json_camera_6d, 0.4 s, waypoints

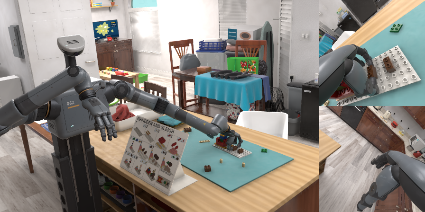R -210 97 1259, 8 95 30, 63 19 -76, 96, tips 17 -13 122, 29 106 123, 6 107 125, -18 107 121. L 430 247 1909, 9 95 29, -74 26 -62, 15, tips 17 -25 108, 26 -67 109, 6 -45 63, -14 -43 56. Base. Camera 862, -8 -95 -30
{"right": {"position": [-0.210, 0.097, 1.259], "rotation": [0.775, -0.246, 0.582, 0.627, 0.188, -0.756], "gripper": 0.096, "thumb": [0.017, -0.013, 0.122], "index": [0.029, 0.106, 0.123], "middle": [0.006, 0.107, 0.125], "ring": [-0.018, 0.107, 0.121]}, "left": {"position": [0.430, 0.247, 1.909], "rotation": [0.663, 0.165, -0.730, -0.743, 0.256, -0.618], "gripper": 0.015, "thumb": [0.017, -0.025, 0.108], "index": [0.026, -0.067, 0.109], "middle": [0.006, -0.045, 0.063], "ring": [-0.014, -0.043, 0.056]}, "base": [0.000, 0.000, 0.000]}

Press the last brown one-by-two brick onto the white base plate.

{"right": {"position": [-0.209, 0.097, 1.259], "rotation": [0.775, -0.246, 0.582, 0.627, 0.188, -0.756], "gripper": 0.096, "thumb": [0.017, -0.013, 0.122], "index": [0.029, 0.106, 0.124], "middle": [0.006, 0.107, 0.125], "ring": [-0.018, 0.107, 0.121]}, "left": {"position": [0.428, 0.228, 1.904], "rotation": [0.664, 0.177, -0.726, -0.744, 0.253, -0.619], "gripper": 0.020, "thumb": [0.017, -0.021, 0.109], "index": [0.026, -0.070, 0.109], "middle": [0.006, -0.045, 0.063], "ring": [-0.013, -0.043, 0.056]}, "base": [0.000, 0.000, 0.000]}
